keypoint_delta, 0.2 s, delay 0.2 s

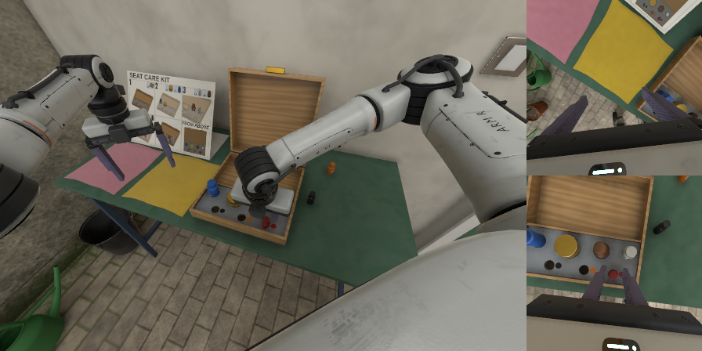R 11 469 293, 8 96 26, 95 0 -31, 38. L -340 387 400, 0 100 0, 91 0 41, 128. Base. Head -24 46. Camera 536, 0 72 69, 100 0 0

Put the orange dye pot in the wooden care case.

R556454550504502493497504476 L500500500500499500500499500 B500500500
